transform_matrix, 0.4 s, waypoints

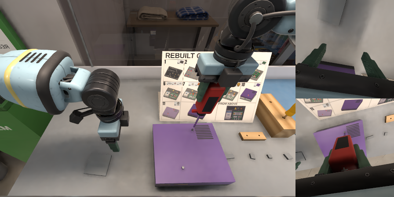R 418 -172 249, 0 0 -100, 0 -100 0, 42. L 374 100 111, 0 0 -100, 100 1 0, 85. Base. Head 0 47. Camera 162 0 521, 68 0 -74, 0 -100 0
right matrix: 1.000 -0.002 0.003 0.418 -0.002 -1.000 0.001 -0.172 0.003 -0.001 -1.000 0.249; gripper: 0.042
left matrix: -0.009 1.000 0.004 0.374 1.000 0.009 0.002 0.100 0.002 0.004 -1.000 0.111; gripper: 0.085
base: 0.000 0.000 0.000
head: 0.001 0.829

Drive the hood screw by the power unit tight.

right matrix: 1.000 -0.002 0.003 0.417 -0.002 -1.000 0.001 -0.171 0.003 -0.001 -1.000 0.237; gripper: 0.030
